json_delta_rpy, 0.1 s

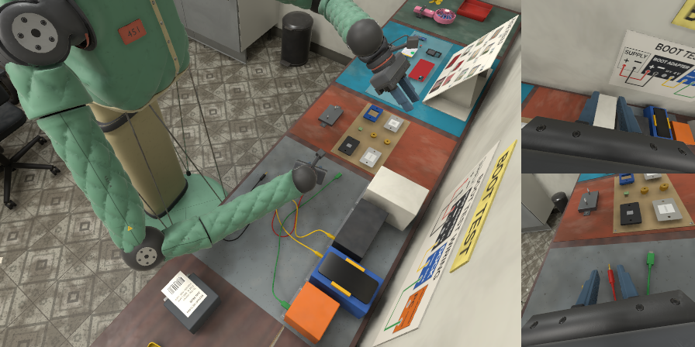R 622 187 52, -9 75 -66, 99 11 -1, 32. L 825 238 439, 80 -6 -59, -8 -100 0, 32. Base. Camera 828 -510 1058, -30 47 -83, 85 52 -1

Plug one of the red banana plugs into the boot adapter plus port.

{"right": {"position": {"x": -0.2, "y": 1.7, "z": -9.1}}}
